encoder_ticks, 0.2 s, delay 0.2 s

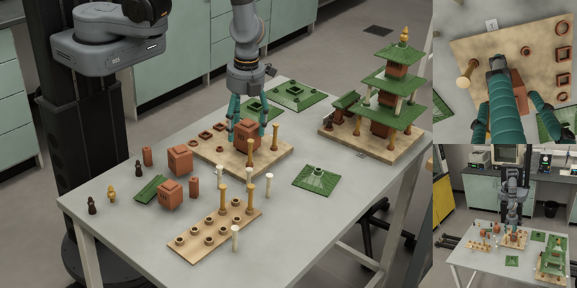R joints -23 6 38 130 -4 14 74, 479 149 97, 0 0 -100, -86 -51 0, 87. Torso joints 832. Camera 1225 -765 856, -56 60 -57, 73 68 0
1784,2111,2485,3522,1999,2210,2890,87,832

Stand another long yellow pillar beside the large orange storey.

1789,2106,2431,3523,1986,2270,2872,87,832
